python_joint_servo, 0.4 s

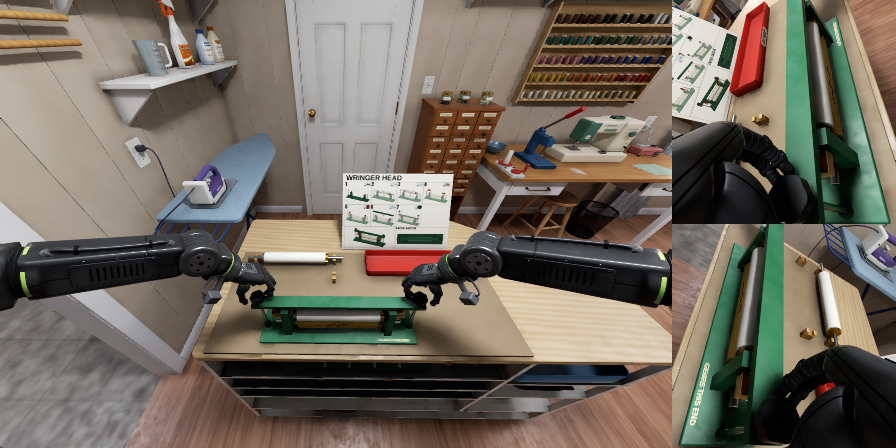R joints 102 62 -123 115 91 -41 -11, 448 -211 165, -9 -15 -99, 49 85 -17, 41, tips 13 13 104, 20 66 105, 6 66 105, -8 33 55, -18 33 50. L joints 103 60 -123 116 88 -40 -6, 448 202 166, -8 15 -99, -51 84 17, 41, tips 12 -12 104, 20 -66 106, 5 -66 106, -8 -34 55, -18 -33 50. Torso joints 810. Base. Camera 138 1 670, 76 1 -65, 1 -100 0
right.servo_j([1.781, 1.075, -2.143, 2.003, 1.594, -0.710, -0.189])
right.gripper.move(0.041)
right.move_thumb(0.013, 0.013, 0.104)
right.move_index(0.020, 0.066, 0.105)
right.move_middle(0.006, 0.066, 0.105)
right.move_ring(-0.008, 0.033, 0.055)
right.move_little(-0.018, 0.033, 0.050)
left.servo_j([1.791, 1.055, -2.153, 2.021, 1.543, -0.699, -0.108])
left.gripper.move(0.041)
left.move_thumb(0.012, -0.012, 0.104)
left.move_index(0.020, -0.066, 0.106)
left.move_middle(0.005, -0.066, 0.106)
left.move_ring(-0.008, -0.034, 0.055)
left.move_little(-0.018, -0.033, 0.050)
torso.move(0.810)
base.move(0.000, 0.000, 0.000)

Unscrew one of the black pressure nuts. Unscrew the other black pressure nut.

right.servo_j([1.692, 1.056, -2.046, 2.208, 0.884, -1.072, 1.347])
right.gripper.move(0.040)
right.move_index(0.020, 0.065, 0.105)
right.move_little(-0.018, 0.033, 0.049)
left.servo_j([1.641, 0.914, -1.959, 1.731, 2.082, -1.113, -1.434])
left.move_thumb(0.012, -0.013, 0.104)
left.move_ring(-0.009, -0.034, 0.056)
torso.move(0.809)
